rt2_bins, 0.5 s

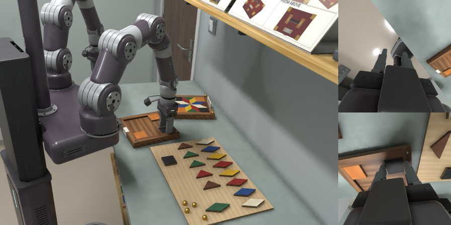R 426 -68 44, 0 0 -100, -19 -98 0, 52. L 325 370 159, 1 0 -100, 30 -95 1, 42. Base. Camera -314 -972 756, 56 67 -48, 79 -61 6

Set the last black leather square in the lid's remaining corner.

0 116 108 152 128 127 123 97 128 128 128 128 128 128 141 128 128 128
